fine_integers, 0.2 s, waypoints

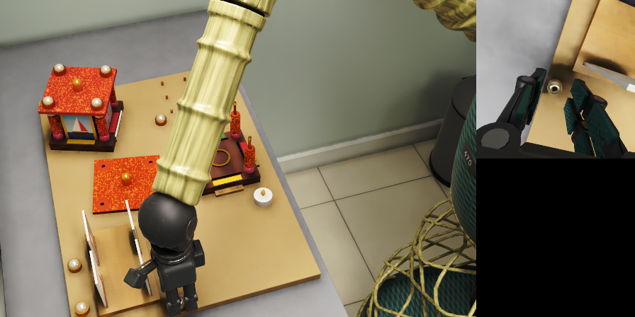R 733 131 58, 0 0 -100, 22 -98 0, 38. Camera 691 693 1077, -7 -64 -76, -99 11 0
73333,13109,5840,31182,3486,-23,3809

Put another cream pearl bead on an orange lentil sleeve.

73366,13195,4315,31186,3493,-25,3810
